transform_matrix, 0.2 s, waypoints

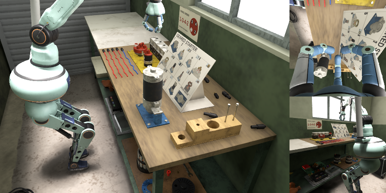R 519 -267 1099, 0 0 -100, 89 -45 0, 18, tips 0 -17 133, 15 8 133, -14 8 133. Base. Camera 67 -1427 1509, 27 79 -55, 95 -32 0
matrix: 0.448 0.894 0.002 0.519 0.894 -0.448 -0.001 -0.267 0.000 0.002 -1.000 1.099; gripper: 0.018; thumb: 0.000 -0.017 0.133; index: 0.015 0.008 0.133; middle: -0.014 0.008 0.133
base: 0.000 0.000 0.000

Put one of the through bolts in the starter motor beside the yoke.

matrix: 0.450 0.893 0.002 0.519 0.893 -0.450 0.001 -0.268 0.002 0.002 -1.000 1.099; index: 0.014 0.009 0.133; middle: -0.015 0.009 0.133
base: 0.007 -0.024 0.000
